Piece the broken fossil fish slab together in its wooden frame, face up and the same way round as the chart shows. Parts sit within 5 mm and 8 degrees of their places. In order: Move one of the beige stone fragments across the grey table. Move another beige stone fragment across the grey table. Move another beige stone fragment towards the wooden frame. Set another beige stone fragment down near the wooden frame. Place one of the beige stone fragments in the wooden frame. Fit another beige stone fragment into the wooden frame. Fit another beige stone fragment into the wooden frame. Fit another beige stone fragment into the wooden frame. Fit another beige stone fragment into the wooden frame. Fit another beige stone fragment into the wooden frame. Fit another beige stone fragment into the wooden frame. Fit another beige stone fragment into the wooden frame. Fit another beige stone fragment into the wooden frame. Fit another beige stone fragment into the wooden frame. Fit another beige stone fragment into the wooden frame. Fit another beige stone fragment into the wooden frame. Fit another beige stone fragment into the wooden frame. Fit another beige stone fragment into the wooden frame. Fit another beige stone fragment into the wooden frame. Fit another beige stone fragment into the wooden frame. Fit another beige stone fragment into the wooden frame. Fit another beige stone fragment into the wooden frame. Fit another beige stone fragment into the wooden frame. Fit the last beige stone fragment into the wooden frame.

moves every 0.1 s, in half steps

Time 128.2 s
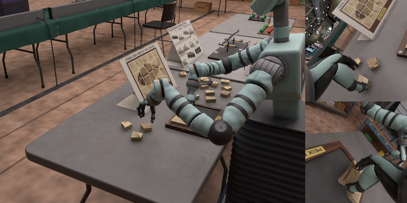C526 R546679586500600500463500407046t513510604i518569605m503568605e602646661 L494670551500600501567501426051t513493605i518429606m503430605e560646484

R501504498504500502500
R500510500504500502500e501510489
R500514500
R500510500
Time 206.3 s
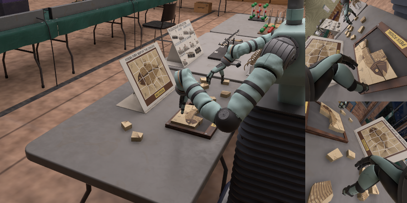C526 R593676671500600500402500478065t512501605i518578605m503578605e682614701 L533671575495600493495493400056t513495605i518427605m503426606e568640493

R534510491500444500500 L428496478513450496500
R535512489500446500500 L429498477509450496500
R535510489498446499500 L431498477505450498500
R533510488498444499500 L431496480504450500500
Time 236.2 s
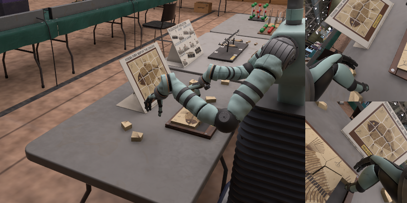C526 R554682625501600502413500549046t512510605i518568605m503568605e634651655 L502670566500600500567500426056t513495605i518427605m503426606e567642497

R539462554499526502500t500495500i500505500m500505500e532514508
R552466570499532502500e546520503
R558478580500536500500e553522503
R560490583500536500500e555518504
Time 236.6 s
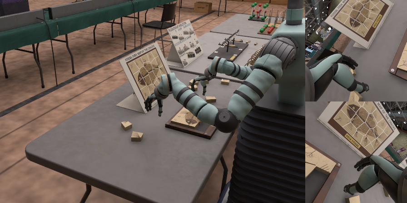C526 R564677641501600501427500569055t512506605i518573605m503573605e643655657 L502670566500600500567500426056t513495605i518427605m503426606e567642497

R559496582500536500500e556516504
R560496583500536500500e555512504
R561498581500536500500e553512503
R560500583500536500500e548508503
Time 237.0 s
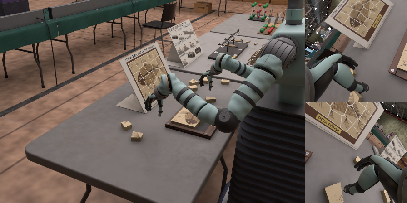C526 R577676659500600499448500585055t512505605i518573605m503573605e656658658 L503670566500600500567500426056t513495605i518427605m503426606e567642497

R560498583500536500500e544506502
R560498583503536499500e539504502
R560498581503536499500e536504501
R560498581501536498500e533502501
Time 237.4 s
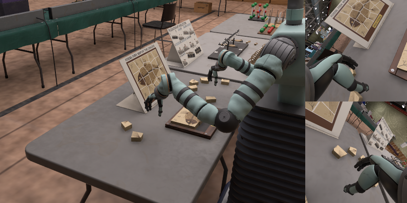C526 R590676677500600499473501596055t512505605i518573605m503573605e666659659 L502670566500600500567500426056t513495605i518427605m503426606e567642497

R560498583501536498500e529498504
R560498583503536499500e527498505
R561500581502536501500e522498505
R561502581500536500500e519496507
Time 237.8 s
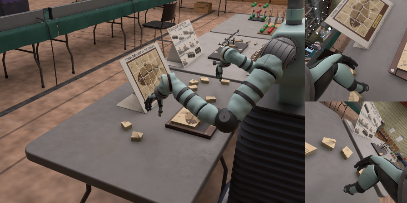C526 R603677695500600499499501600055t512505605i518573605m503573605e672659660 L503670566500600500567500426056t513495605i518427605m503426606e567642497

R559506582501536498500e518494514
R558514580503536499500e516492517
R550520569503536499500e510494512
R540520552500534500500e499496506
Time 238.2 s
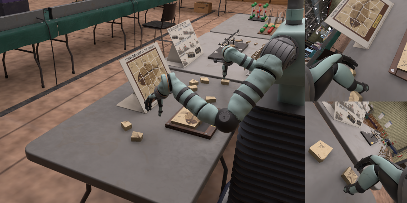C526 R614680711500600499526501597055t512505605i518573605m503573605e675657662 L503670566500600500567500426056t513495605i518427605m503426606e567642497

R526516532500526500500
R511510513503518499500
R503502504503510499500
hold
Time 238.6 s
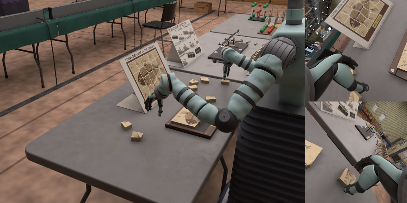C526 R616683714500600500537500593055t512505605i518573605m503573605e674658662 L502670566500600500567500426056t513495605i518427605m503426606e567642497

R503498499
hold
hold
hold
R502512501
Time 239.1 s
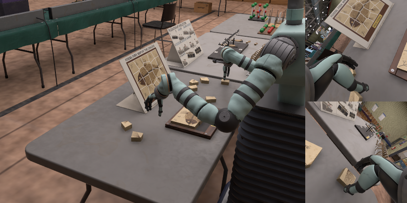C526 R616683714500600500537500593055t512505605i518573605m503573605e674658662 L503670566500600500567500426056t513495605i518427605m503426606e567642497

R502524501
R504528502
R503524499t500503500i500497500m500497500
R503514499t500509500i500491500m500492500
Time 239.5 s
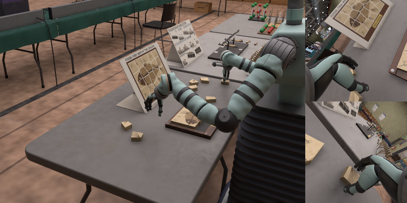C526 R617689714501600500537500593054t512506605i518573605m503573605e676657662 L503670566500600500567500426056t513495605i518427605m503426606e567642497

R501504498t500512500i500488500m500488500
R500500500t500508500i500492500m500492500
Ri500498500m500500499
R503498499t501510498i500495499m500499499
Rt502517496i500490498m500496498
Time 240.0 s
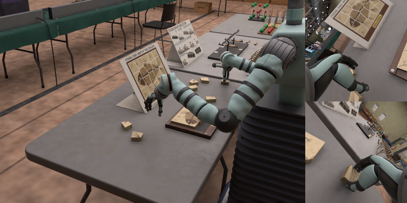C526 R617690714500600500537500593038t512514605i518564605m503565605e676657662 L503670566500600500567500426056t513495605i518427605m503426606e567642497

hold
Rt501517497i499487498m500493499
R500496500
R500488500
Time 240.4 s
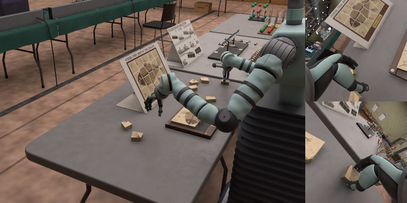C526 R617690714500600500537500593035t513516604i518563605m503564605e676657662 L503670566500600500567500426056t513495605i518427605m503426606e567642497

R501476498500498500500t501517496
R497464489500490500500e503498504
R490456479500478500500
R483454464500462500500
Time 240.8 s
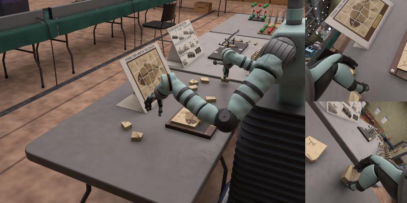C526 R615683712500600500529500596035t512516604i517563606m503563605e677657663 L502670566500600500567500426056t513495605i518427605m503426606e567642497

R473458448500450500500
R468468440500446500500e527486521
R465480437499442502500
R464490434497442501500
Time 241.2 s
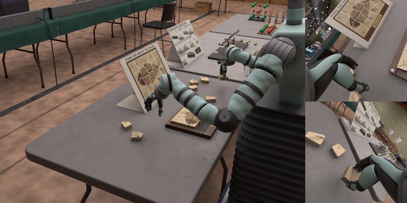C526 R608677700500600501488499599035t512516604i517563606m503563605e683654667 L503670566500600500567500426056t513495605i518427605m503426606e567642497

R465496432498442499500
R464498434500442500500e513476536
R464498434499442502500e507474539
R464496434497442501500e498476535
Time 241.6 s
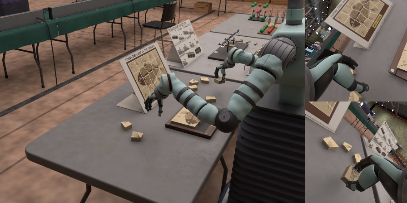C526 R600677685500600501447499585035t512516604i517563606m503563605e685649674 L503670566500600500567500426056t513495605i518427605m503426606e567642497

R464496434497442501500e491478531
R464496434497442501500e484478530
R464498434497442501500e479480527
R464496434497444501500e473482526
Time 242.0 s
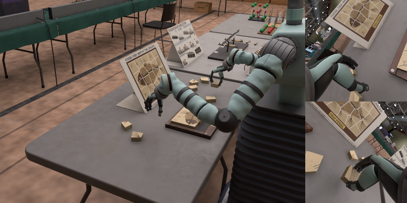C526 R592677671501600501416500554035t512516604i517563606m503563605e682645680 L503670566500600500567500426056t513495605i518427605m503426606e567642497

R464496434499444502500
R463498436499442502500
R464498434497442501500
R464496434497442501500
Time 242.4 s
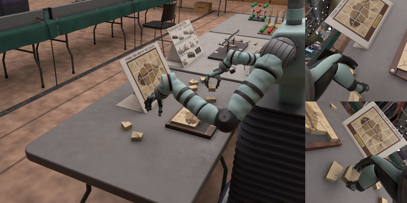C526 R584677656500600501401500514035t512516604i517563606m503563605e674642684 L503670566500600500567500426056t513495605i518427605m503426606e567642497

R463496436497442501500
R462496435499442502500
R463494433499442502500
R464494434498442499500
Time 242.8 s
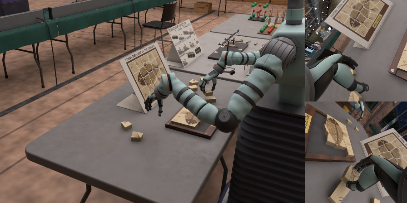C526 R576677642500600501405500470035t512516604i517563606m503563605e661640686 L502670566500600500567500426056t513495605i518427605m503426606e567642497

R464496434498442499500
R463498433499444502500
R463500436499444502500
R467504442498442499500e427492476
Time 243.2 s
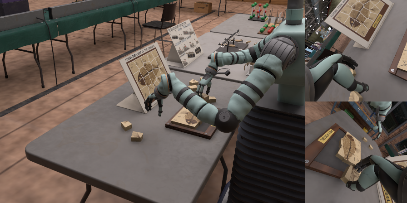C526 R568677627500600501426500433035t512516604i517563606m503563605e644636685 L502670566500600500567500426056t513495605i518427605m503426606e567642497

R471506451498446499500
R482504466499458502500
R491502482499472502500
R498498495499486502500
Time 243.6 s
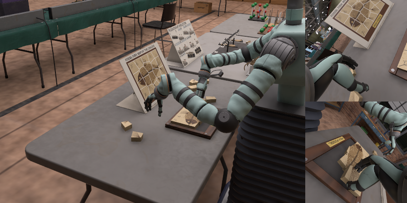C526 R563679619500600500452500412035t512516604i517563606m503563605e634635680 L502670566500600500567500426056t513495605i518427605m503426606e567642497

R503496499
R502496501500500500500
hold
hold
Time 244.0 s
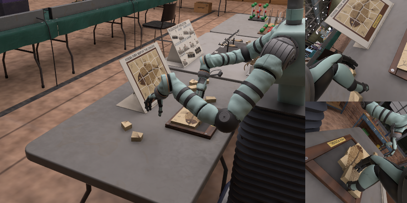C526 R563679619500600500453500411035t512516604i517563606m503563605e633635680 L502670566500600500567500426056t513495605i518427605m503426606e567642497

R504502502
R504506500498502499500
R504510500
R502514501
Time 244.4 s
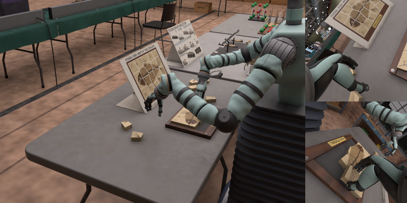C526 R563681619500600499453500412035t512516604i517563606m503563605e634636679 L502670566500600500567500426056t513495605i518427605m503426606e567642497

R499510497
R497504496
R496500495
R496498495498500504500
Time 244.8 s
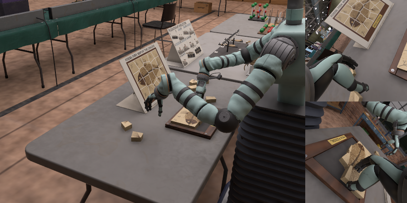C526 R562683619500600499453499412035t512516604i517562606m503563605e634637678 L502670566500600500567500426056t513495605i518427605m503426606e567642497

R502502501486500509500
R505506507475500514500
R509508509469500516500
R509506509471500517500
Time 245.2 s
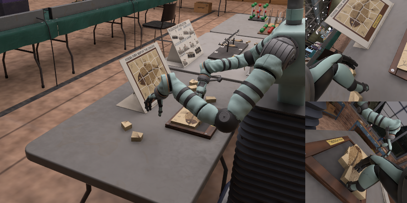C526 R563685619492598483454481413035t512515604i517562606m503563605e641641678 L503670566500600500567500426056t513495605i518427605m503426606e567642497

R506504510479502514500
R504502509486502509500t500514498i500492498m501496499
R504500505494500503500t500505500i500497500m500499500
Rt500499500i500501500m500501500
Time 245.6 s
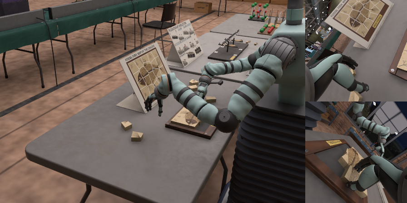C526 R563686620485595472455468417035t512515605i518563606m503563605e646645677 L503670566500600500567500426056t513495605i518427605m503426606e567642497

Rt500498500i500501500
Rt500497500i500501500m500501500
Rt500496500i500502500m500502500
Rt500493500i500506500m500505500
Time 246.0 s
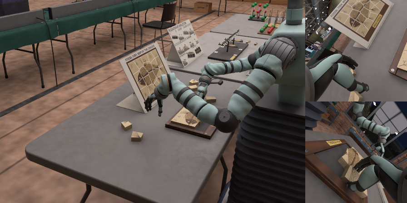C526 R563686620485595472455469416038t512514604i518565606m503566605e646645677 L502670566500600500567500426056t513495605i518427605m503426606e567642497

Rt501491500i500507500m500507500
Rt501490500i500505500m500504500
Rt501491500i500501500
Rt501491500
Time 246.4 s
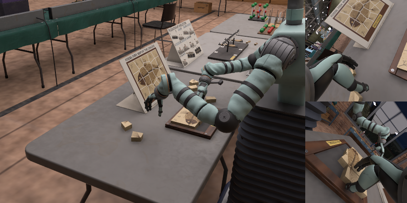C526 R563685620485595472455469416048t513511604i518571606m503571605e646644677 L502670566500600500567500426056t513495605i518427605m503426606e567642497

R500500496
R497498489t500491500
R495500488
R497500489
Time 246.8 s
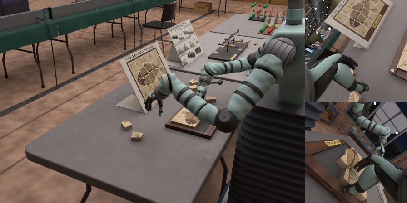C526 R562685619485595473455469416054t513504604i518571606m503571605e645644676 L503670566500600500567500426056t513495605i518427605m503426606e567642497

Rt500498500
Rt500501500
R504502502t500503500
R505502503t500504501
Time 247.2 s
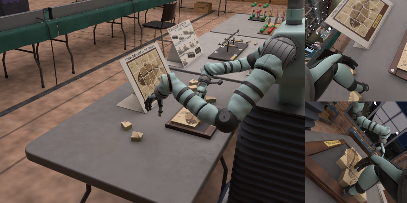C526 R562685618485595473455469416056t513503604i518571606m503571605e644644676 L503670566500600500567500426056t513495605i518427605m503426606e567642497

Rt500504501
Rt500504501
Rt500504500
Rt500504500
Rt500505500
R501500498t499504500
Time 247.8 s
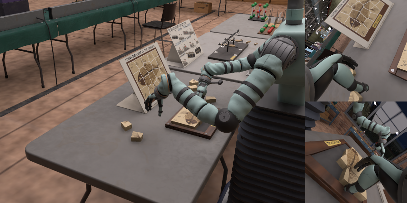C526 R562685619485595473455469416051t513507605i518571606m503571605e645644676 L503670566500600500567500426056t513495605i518427605m503426606e567642497

R501492498
R501480498t499503499
R500468500500508496500
R497460501504518493500
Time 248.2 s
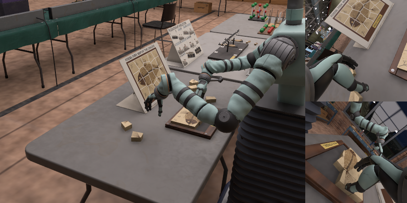C526 R562681619486596474450471418048t512511604i518571606m503571605e644643678 L502670566500600500567500426056t513495605i518427605m503426606e567642497

R491460504509530487500t500498500
R487462507512538481500
R485474508514544482500e479490501
R480486508515546483500e477500488
